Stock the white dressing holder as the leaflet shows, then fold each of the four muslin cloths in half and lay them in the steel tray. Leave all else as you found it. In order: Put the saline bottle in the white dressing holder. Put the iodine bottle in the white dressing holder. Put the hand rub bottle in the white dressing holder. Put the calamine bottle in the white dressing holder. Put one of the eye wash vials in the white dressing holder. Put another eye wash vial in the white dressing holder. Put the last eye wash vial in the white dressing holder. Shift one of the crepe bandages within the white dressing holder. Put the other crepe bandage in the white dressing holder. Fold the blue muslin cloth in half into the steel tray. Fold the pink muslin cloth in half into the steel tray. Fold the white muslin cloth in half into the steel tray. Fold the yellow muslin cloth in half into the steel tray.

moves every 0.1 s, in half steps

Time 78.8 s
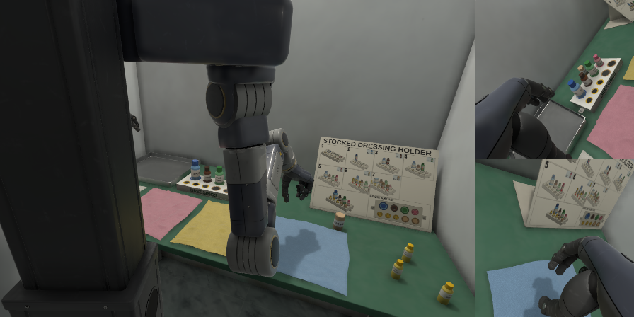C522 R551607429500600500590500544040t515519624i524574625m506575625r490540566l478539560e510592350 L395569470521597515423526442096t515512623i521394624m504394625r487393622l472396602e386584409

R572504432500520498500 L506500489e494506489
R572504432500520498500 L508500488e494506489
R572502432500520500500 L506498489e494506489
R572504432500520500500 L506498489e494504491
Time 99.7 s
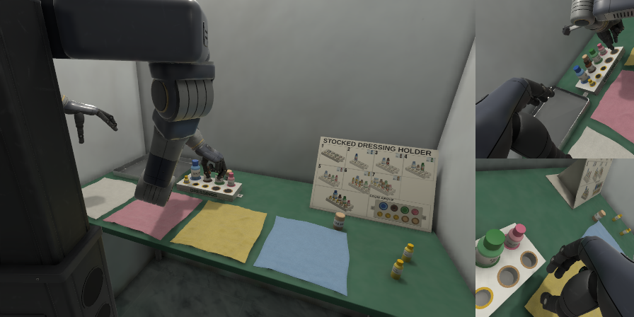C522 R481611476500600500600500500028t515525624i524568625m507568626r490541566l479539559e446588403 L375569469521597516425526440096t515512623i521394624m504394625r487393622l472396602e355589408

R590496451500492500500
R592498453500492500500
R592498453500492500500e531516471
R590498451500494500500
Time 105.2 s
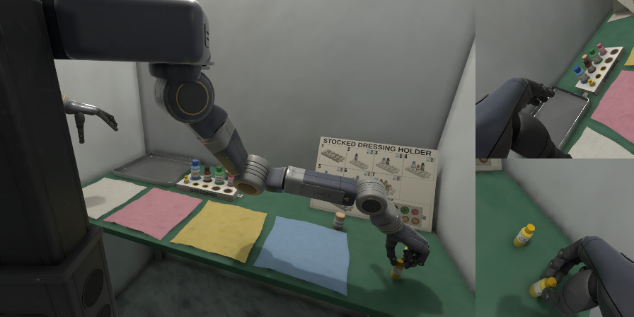C522 R612626381507600499599493491011t515533624i524560626m507558626r490541566l479539559e511578409 L375568469520597516424526440096t515512623i521394624m504394625r487393622l472396602e355590409

Rt500504500i500494500m500494500
Rt499500500i500494500m500498499
Rt500502499i500499499m500497498
Rt500508498i499498499m499496498r500500499l500500499
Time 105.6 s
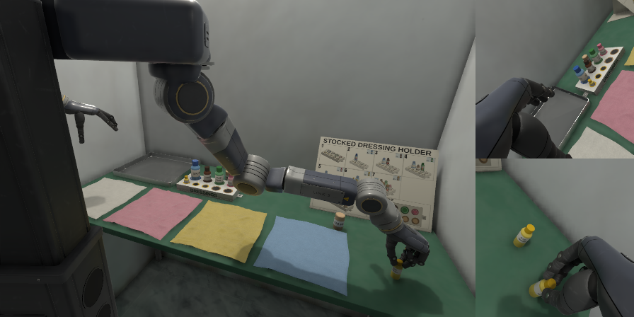C522 R612626381507600499599493491009t515532625i524556626m507556625r490541566l478539559e511578409 L375568469520597516424526440096t515512623i521394624m504394625r487393622l472396602e355590409

Rt501512497i499498499r500500497l501500497
Rt501511497i499497499m500496498
Ri499496498m500495497r500500497l501501497
Ri499495498m500494497r500500497
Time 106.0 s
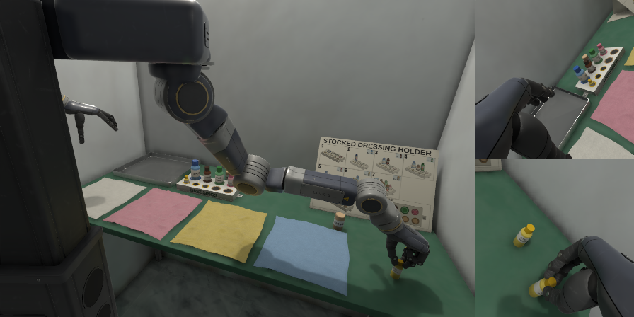C522 R612626381507600499599493491007t515535624i524557625m506556625r490541562l479540556e511578409 L375568469520597516424526440096t515512623i521394624m504394625r487393622l472396602e355590409

R500500498t501508498l500500498
Rr500500497l500500498
hold
R498496498m500495498r500501497l500501498
R498476498
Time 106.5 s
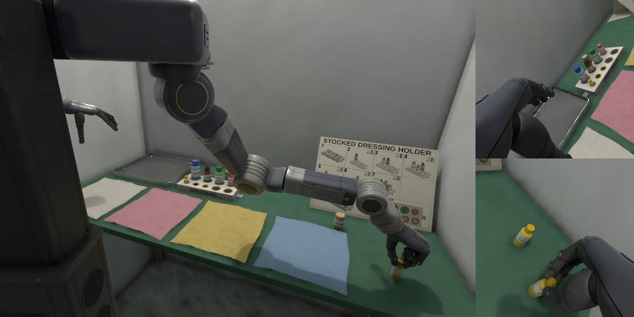C522 R612626381507600499599493491007t515534625i524557625m507556625r490541558l479540553e511578409 L375568469520597516424526440096t515512623i521394624m504394625r487393622l472396602e355590409

R496452501
R487442509t500509497m499495498r499501499l500501498
R473448518e484498524
R452466534500498500500e459512527
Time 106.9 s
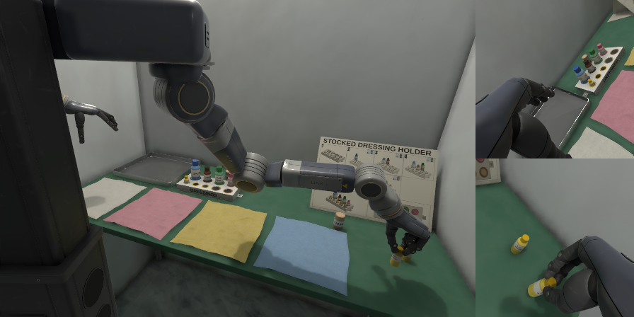C522 R610616383507600499599493491007t515534624i524557625m506556626r490542557l478542551e509577412 L375568468520597516424526440096t515512623i521394624m504394625r487393622l472396602e355589409

R435484550t501510497r500501499
R426492556500498500500
R424494556500496500500t501511497i499494498m500494498
R426496556t501512496
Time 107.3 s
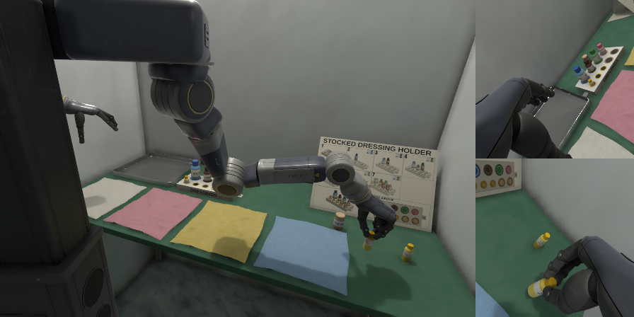C522 R595613395508600499599492494007t515535624i524557625m506556626r490543556l478542551e493584415 L375568469520597516424526440096t515512623i521394624m504394625r487393622l472396602e355590409

R426496556500498502500
R426498556500498502500i498494498
R426498556m499494497
R424496558500498502500e433520463
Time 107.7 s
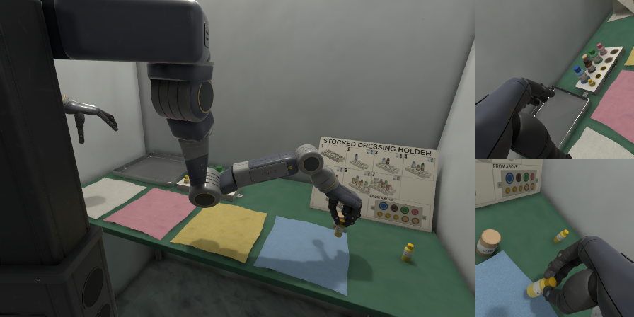C522 R579612408508600499600492495006t515535624i524557625m506556626r490543556l478542551e476590409 L375568469520597516424526440096t515512623i521394624m504394625r487393622l472396602e355590409

R424496558500496502500e442516455
R426498558e452516445
R426498556500498502500e465514438
R426498556e477512437
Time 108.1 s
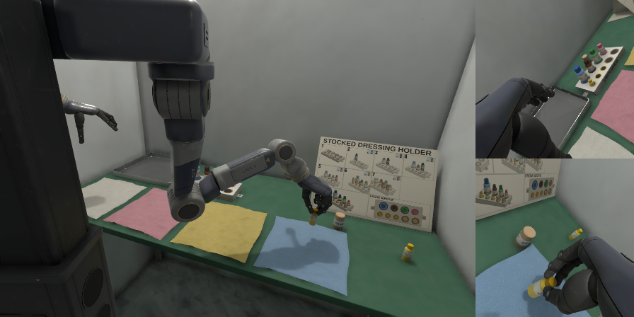C522 R562611421508600499600492497006t515535624i524557626m506555626r490543556l478542551e465594397 L375568469520597516424526440096t515512623i521394624m504394625r487393622l472396602e355589409

R426498556500498502500e490510441
R426498558e498506451
R426498558500498502500e501504467
R426496558500496502500e500502482
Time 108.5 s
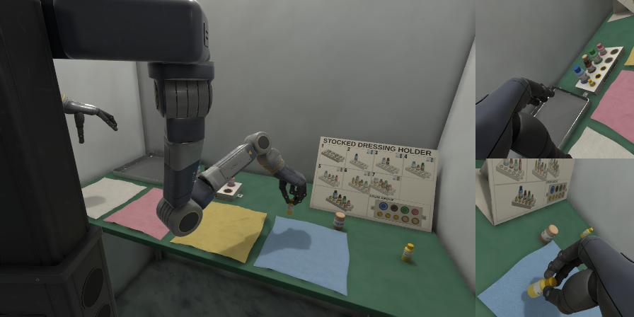C522 R546611434508600500600492499006t515535624i524557626m506555626r490543556l478542551e465595385 L375568468520597516424526440096t515512623i521394624m504394625r487393622l472396602e355589409

R426496556e495500497
R423498554t501509498m500495498e489498506
R421500551500502500500t501508498i499494498e484498513
R420500549500504500500t501509497e481498518
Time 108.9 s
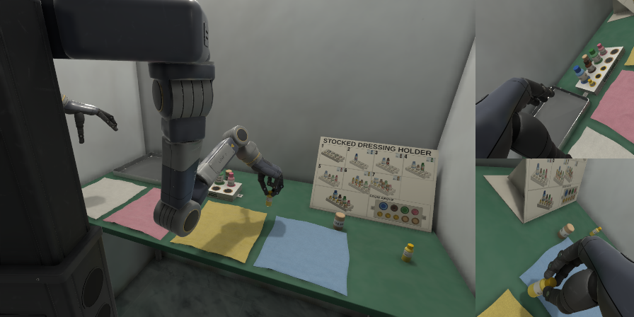C522 R529610446508600500600492499007t515534624i524557625m506555626r490543556l478542551e463595385 L375568469520597516425526440096t515512623i521394624m504394625r487393622l472396602e355589408

R419500545500506502500t501508497i499495498m500496498
R419500545500506502500t501509497
R419500545500506500500
R419500545500506500500t501509498
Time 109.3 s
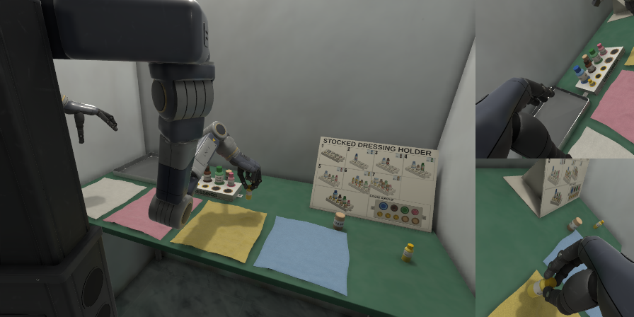C522 R511611457508600499600492494007t515534624i524557625m506555626r490543556l478542551e458594391 L375568469520597516424526440096t515512623i521394624m504394625r487393622l472396602e355589409

R419500545500506502500
R419498545500506502500
R419498545500506500500
R419500545500506500500
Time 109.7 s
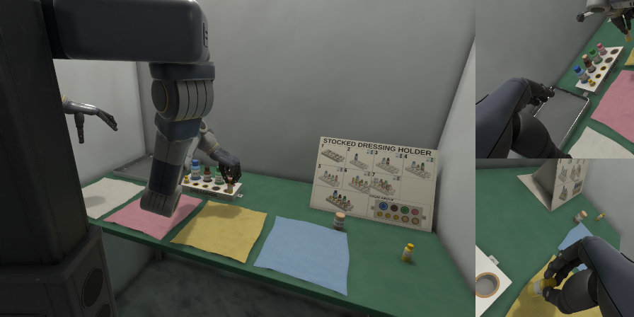C522 R493611467508600499599492490007t515534624i524557625m506555626r490543556l478542551e449590398 L375568469520597516425526440096t515512623i521394624m504394625r487393622l472396602e355589409

R419502545500506502500e453472538
R419500545500506502500t501510497
R419500545500506502500t501509497
R424500548500506500500
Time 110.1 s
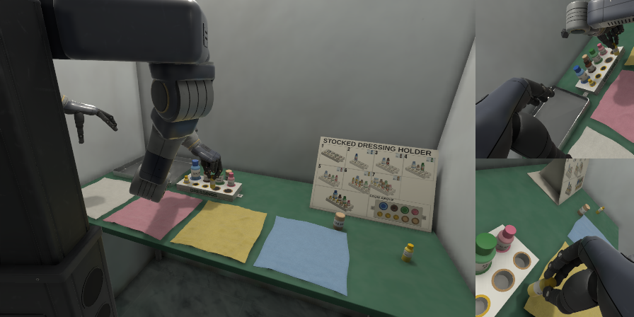C522 R475611478507600499599493485007t515534624i524557625m506555626r490543556l478542551e440584407 L375569469520597516425526440096t515512623i521394624m504394625r487393622l472396602e355590409

R427500554500506500500t501510497i499494498m500495498
R433502563498506498500t501511497
R442504567497506496500t501512497
R457510558498506498500
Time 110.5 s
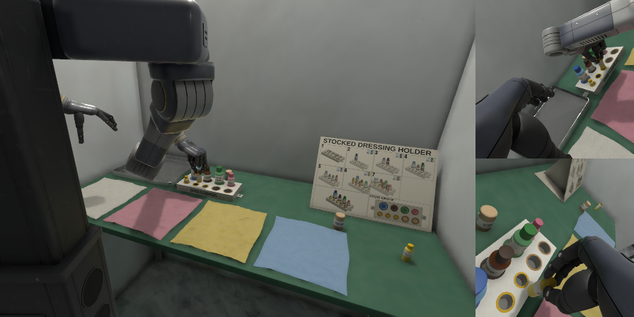C522 R460611492509600496597490480006t515535624i524557625m506555626r490543556l478542551e434572421 L375568469521597516425526440096t515512623i521394624m504394625r487393622l472396602e355590409

R470518543498504500500m500494497
R484524524
R496522509
R500514502
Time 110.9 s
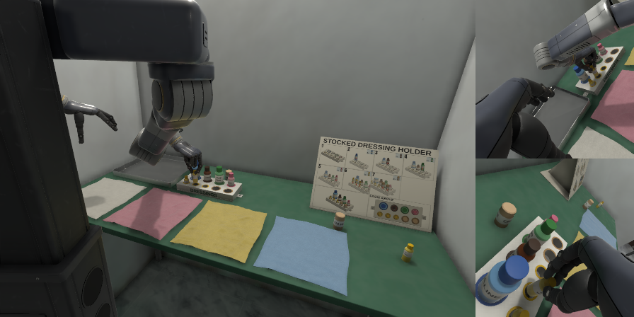C522 R456616498509599495597490478006t515535625i524557625m506555626r490543556l478542551e434566428 L375569469521597516425526440096t515512623i521394624m504394625r487393622l472396602e355590409

hold
hold
hold
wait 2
R505500497
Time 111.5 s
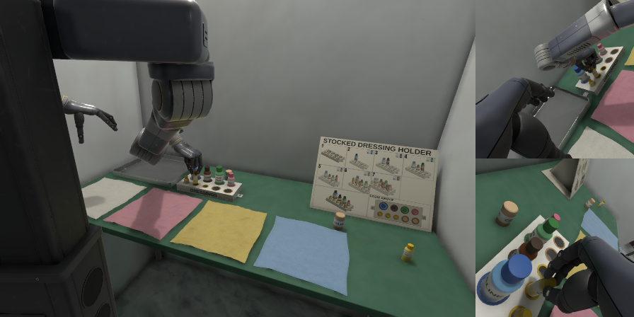C522 R456617499509599495597490478006t515535625i524557625m506555626r490543556l478542551e434566428 L375569469521597516425526440096t515512623i521394624m504394625r487393622l472396602e355590409

hold
hold
R502498498
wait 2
R501502496496500501500
R503504493492500502500
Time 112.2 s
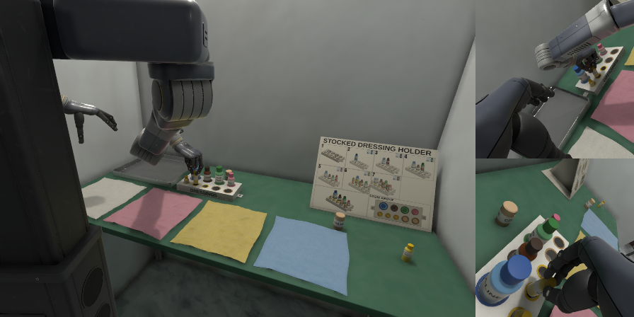C522 R456617498509599494597490479006t515535625i524557625m506555626r490543556l478542551e435566429 L375568469521597516425526440096t515512623i521394624m504394625r487393622l472396602e355590409

Ri498493497
hold
hold
hold
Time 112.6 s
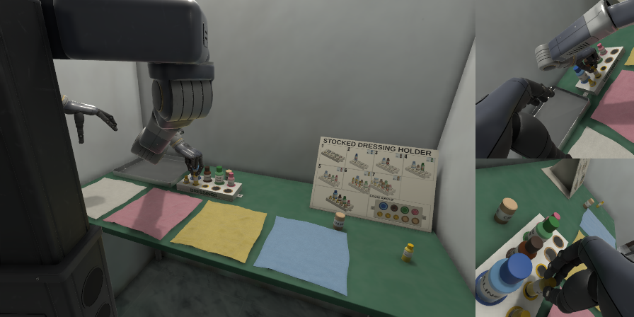C522 R456618498508599492597490479006t515535625i524556625m506555626r490543556l478542551e435565429 L375569469521597516425526440096t515512623i521394624m504394625r487393622l472396602e355590409

R500502498
R500504498
R502504498
R504504497
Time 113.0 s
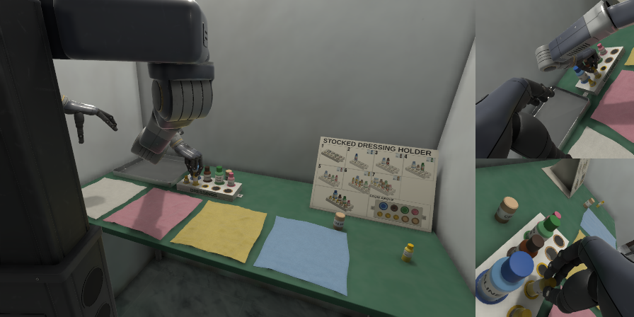C522 R456618498508599492597490479006t515535625i524556625m506555626r490543556l478542551e435565430 L375569469521597516425526440096t515512623i521394624m504394625r487393622l472396602e355590409

R502506498
R502506498
R502504498
R502502498
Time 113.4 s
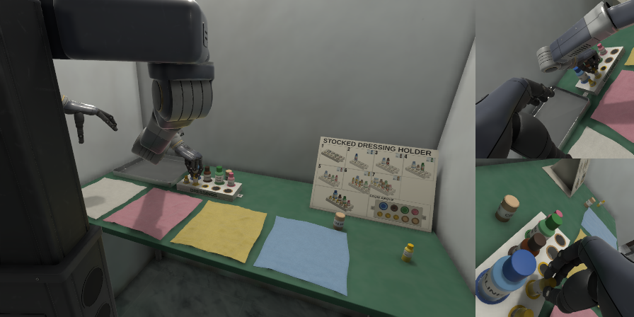C522 R456620498508599492597490479006t515535625i524556625m506555626r490543556l478542551e436566430 L375568469521597516425526440096t515512623i521394624m504394625r487393622l472396602e355590409

hold
hold
R502504498
R502510498
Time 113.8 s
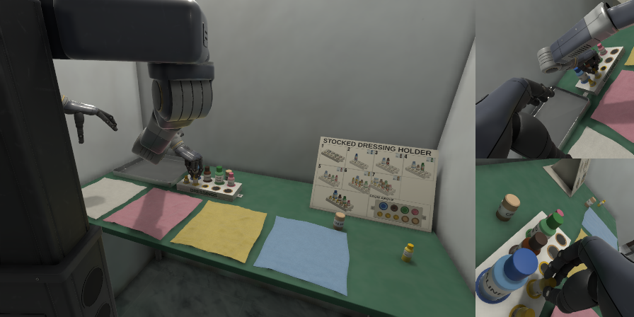C522 R456621498508599492597490479006t515535625i524556625m506555626r490543556l478542551e436566430 L375568469521597516425526440096t515512623i521394624m504394625r487393622l472396602e355590409

R502510498
R502510500t502512496i498494498
R502510500
R502510498
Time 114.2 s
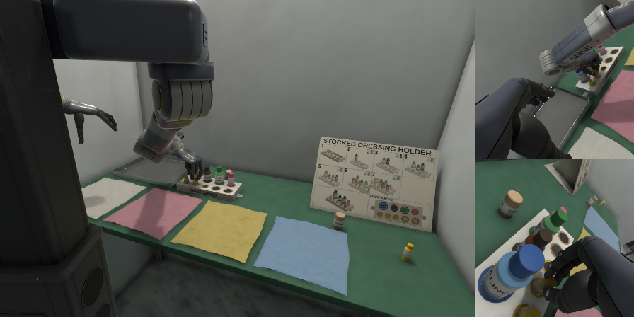C522 R456623498508599492597490479006t516535624i523557625m506555626r490543556l478542551e437565430 L375568469521597516425526440096t515512623i521394624m504394625r487393622l472396602e355590409

R502510498
R502510498
hold
hold
Rt501509497i499495498m500496498
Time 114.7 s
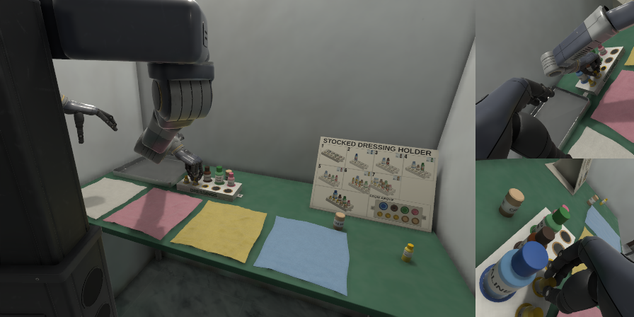C522 R456625498508599492597490479006t516535624i523557625m506555626r490543556l478542551e437565431 L375568468521597516425526440096t515512623i521394624m504394625r487393622l472396602e355590409

Rt500503499i500498499m500499499
Rt500499500i500501500m500501500
Rt500498500i500502500m500502500
Rt500497500i500503500m500503500
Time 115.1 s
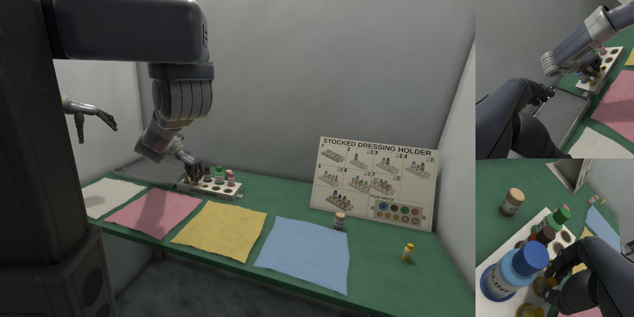C522 R456625498508599492597490479010t516533624i524559625m506557625r490543556l478542551e437565431 L375569469521597516425526440096t515512623i521394624m504394625r487393622l472396602e355590409

Rt500496500i500504500m500504500
Rt500494500i500506500m500509500r500499502l500498504
Rt500497500i500504500m500507500r500498506l500499503
Rm500504500r500499504l501498506
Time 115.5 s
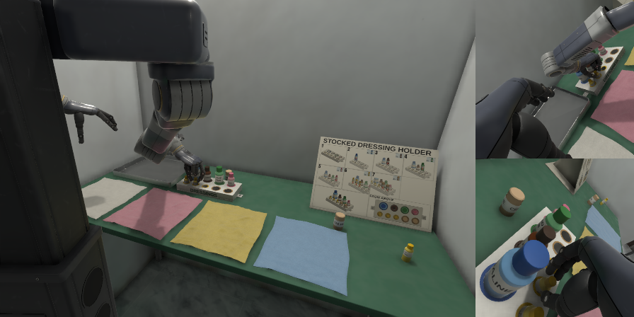C522 R456625498508599492597490479022t515528624i524565625m506565625r490541560l478540554e437566431 L375568469521597516425526440096t515512623i521394624m504394625r487393622l472396602e355590409

Rl501499503
Rr500500502l500500503
Rl500500502
Rr500500502l501499502
Rr500500502l500500502
Rr500500502l500500502
R504496497t499498500i500502500m500502500r500500502
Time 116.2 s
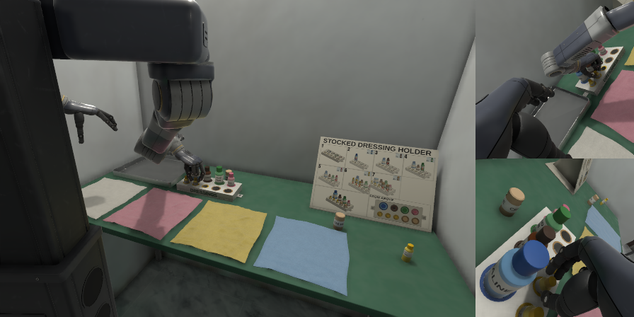C522 R456625498508599492597490479022t516528624i524565625m506565625r490541564l478539559e437566431 L375568469521597516425526440096t515512623i521394624m504394625r487393622l472396602e355590409

R503480495
R506464489i500502500r500499501
R521454471r500499501e484518471
R535452452
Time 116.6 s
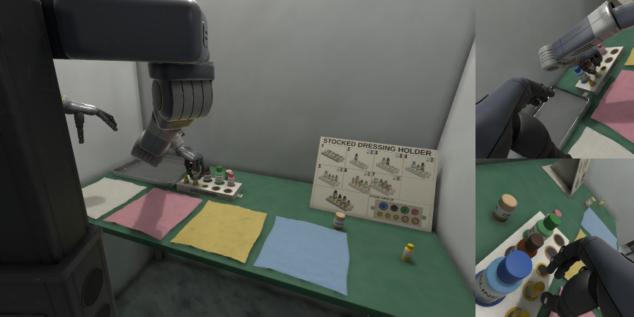C522 R458618496508599492597490479026t515526624i524567625m506567625r490540566l478539560e435568427 L375569469521597516425526440096t515512623i521394624m504394625r487393622l472396602e355589408

R551460439498498500500
R566470435498496500500
R577482439500494500500
R583492446500492500500
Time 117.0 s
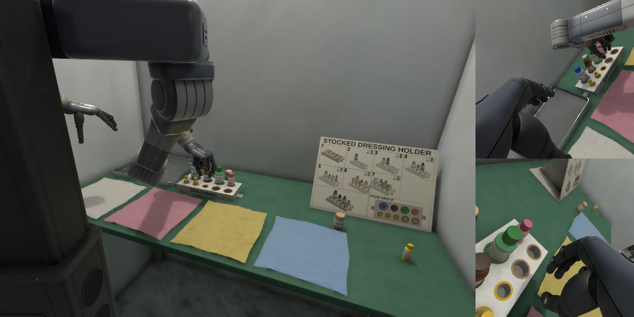C522 R471612482508599492598491482026t515526624i524567625m506567625r490540566l478539560e437579414 L375568468521597516425526440096t515512623i521394624m504394625r487393622l472396602e355589408

R588496449500490500500
R588496451500490500500
R588496449500490498500
R588498449500488498500
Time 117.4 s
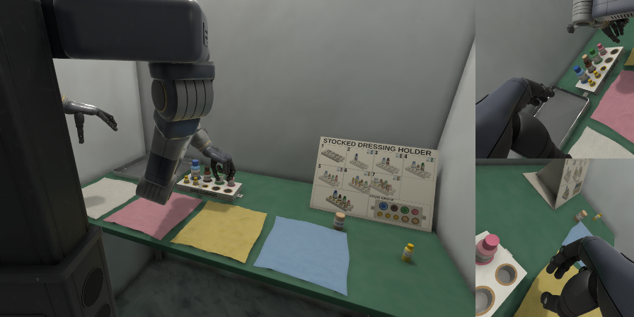C522 R491611472508599492599491490026t515526624i524567625m506567625r490540566l478539560e446587404 L375568469521597516425526440096t515512623i521394624m504394625r487393622l472396602e355589408

R586498450500488500500e535524462
R586498450500490500500e532520465
R586498450500490498500
R588498451500490498500
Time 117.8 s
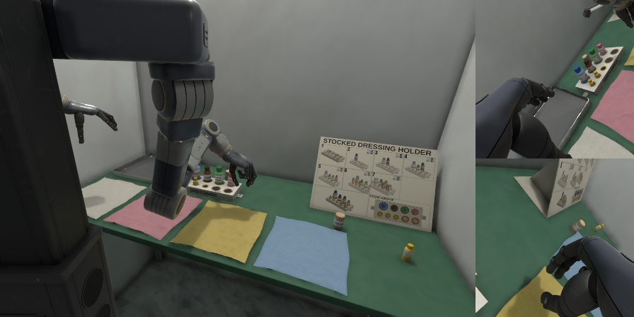C522 R510611461509599493600491498026t515526624i524567625m506567625r490540566l478539560e454592396 L375568469521597516425526440096t515512623i521394624m504394625r487393622l472396602e355589408

R588498451502490500500
R586498450502492500500
R586498450
R586500450
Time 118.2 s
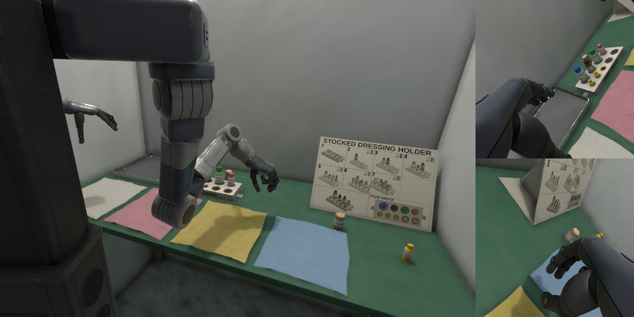C522 R529610450510599494599491504026t515526624i524567625m506567625r490540566l478539560e461595391 L375568468521597516425526440096t515512623i521394624m504394625r487393622l472396602e355589409

R586502450
R586500450
R584500450
R584500450
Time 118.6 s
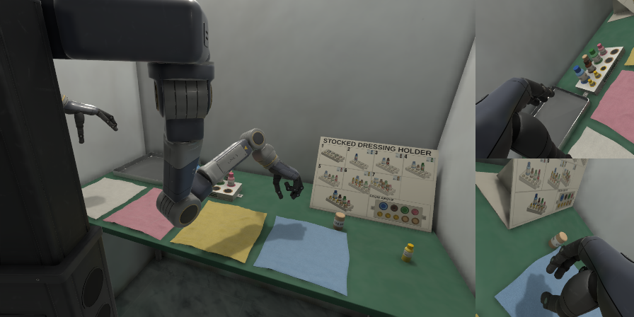C522 R548611440509599494600491504026t515526624i524567625m506567625r490540566l478539560e463594394 L375568469520597516425526440096t515512623i521394624m504394625r487393622l472396602e355589409

R586500450500502498500
R586500450
R586502450500502500500
R586502450
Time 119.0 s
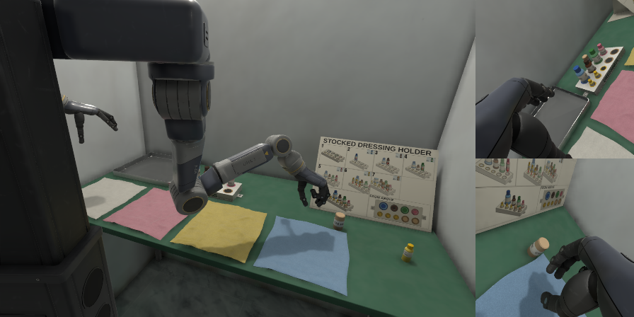C522 R567611429509599493600491503026t515526624i524567625m506567625r490540566l478539560e468591406 L375568469521597516425526440096t515512623i521394624m504394625r487393622l472396602e355589408

R586500452
R586500452
R584500452502502498500
R584500452e572470534
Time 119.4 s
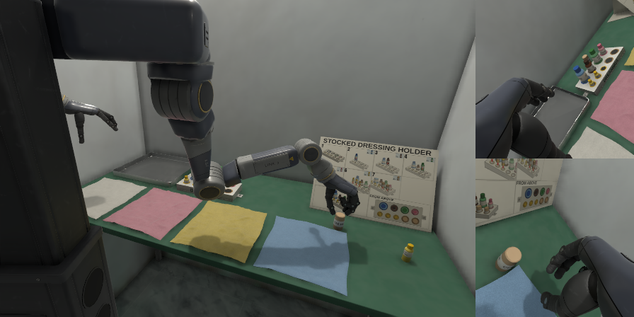C522 R586612418509599494600491502026t515526624i524567625m506567625r490540566l478539560e482586416 L375568469520597516425526440096t515512623i521394624m504394625r487393622l472396602e355589408

R586500454
R586500454
R587504458
R588506462
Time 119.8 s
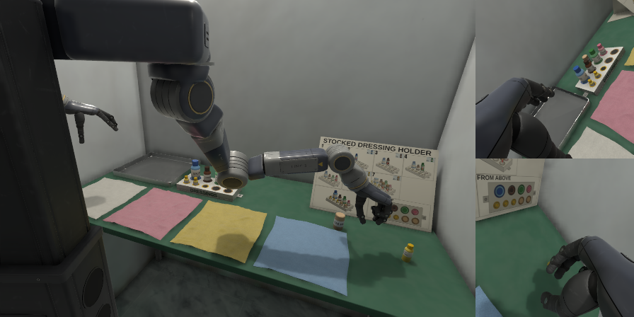C522 R605612407509599494600491501026t515526624i524567625m506567625r490540566l478539560e500579420 L375568469520597516424526440096t515512623i521394624m504394625r487393622l472396602e355590409

R588508464
R587510464
R581514467
R570520473500500498500
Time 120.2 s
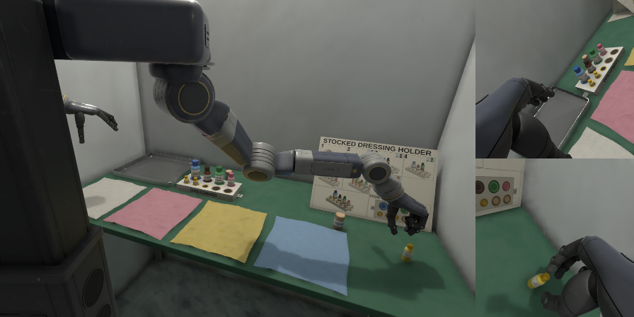C522 R625615399509599494600491501026t515526624i524567625m506567625r490540566l478539560e518570414 L375568469520597516424526440096t515512623i521394624m504394625r487393622l472396602e355590409

R544528485
R517530494
R502518502
hold
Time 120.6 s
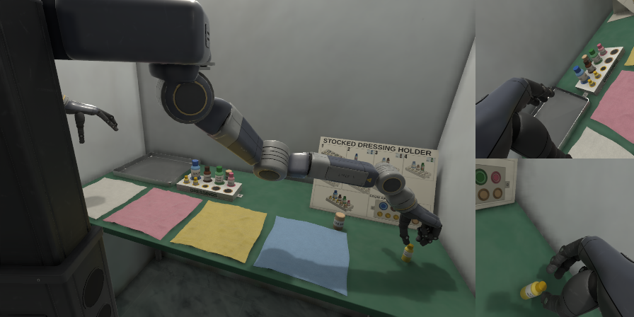C522 R631621397510599494600491501026t515526624i524567625m506567625r490540566l478539560e524567409 L375568468520597516424526440096t515512623i521394624m504394625r487393622l472396602e355590409

hold
hold
R498500498
hold
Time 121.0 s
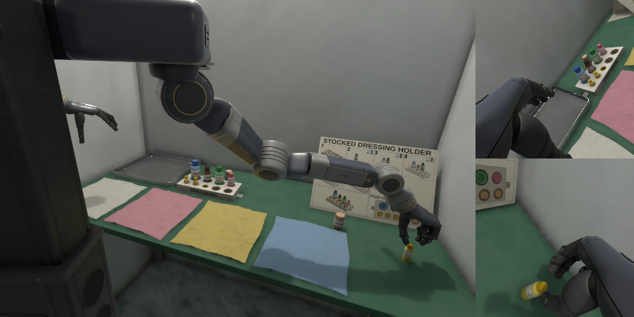C522 R631621397510599494600490501026t515526624i524567625m506567625r490540566l478539560e523567409 L375568468520597516424526440096t515512623i521394624m504394625r487393622l472396602e355590409

hold
R496498499
hold
R496498499
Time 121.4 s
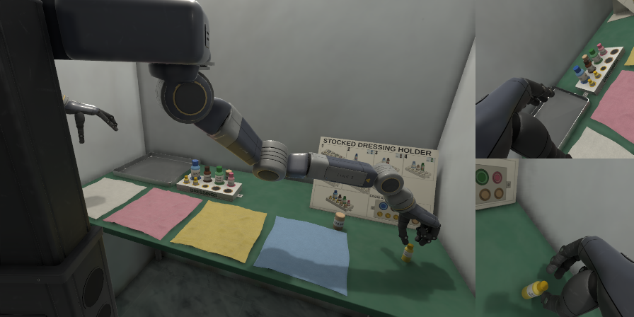C522 R631621397510599494600490501026t515526624i524567625m506567625r490540566l478539560e523567409 L375568469520597516424526440096t515512623i521394624m504394625r487393622l472396602e355590409

hold
hold
R498508498
R498518498
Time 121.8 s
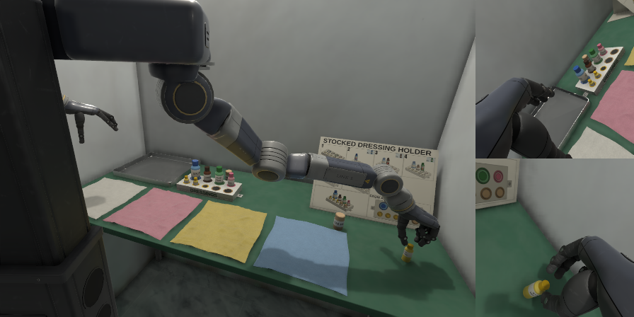C522 R630623397510599494600490501026t515526624i524567625m506567625r490540566l478539560e523568409 L375568469520597516424526440096t515512623i521394624m504394625r487393622l472396602e355590409

R498522498
R500520500
R500512498
R498502498
